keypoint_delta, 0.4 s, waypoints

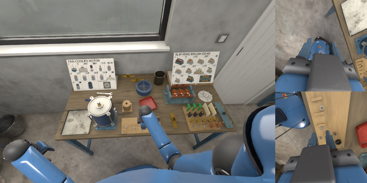R 42 869 340, -1 100 -1, -6 1 100, 29. L -498 729 124, -14 98 10, 58 0 81, 58. Base. Head -13 53. Camera 953, 0 80 60, 100 0 0

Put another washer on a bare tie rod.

R505528499502500506502500498 L500501501501500500499500501 B500500500 E501500
